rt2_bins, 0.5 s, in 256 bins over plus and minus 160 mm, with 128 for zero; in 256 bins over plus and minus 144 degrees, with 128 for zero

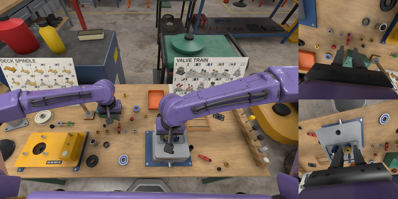R 325 -68 192, 0 0 -100, -2 100 0, 32. L 440 179 132, 0 0 -100, -7 100 0, 28. Base. Camera 124 1 716, 60 1 -80, 1 -100 0

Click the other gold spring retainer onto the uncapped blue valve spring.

0 135 120 176 128 128 126 169 128 128 128 128 128 128 179 128 128 128
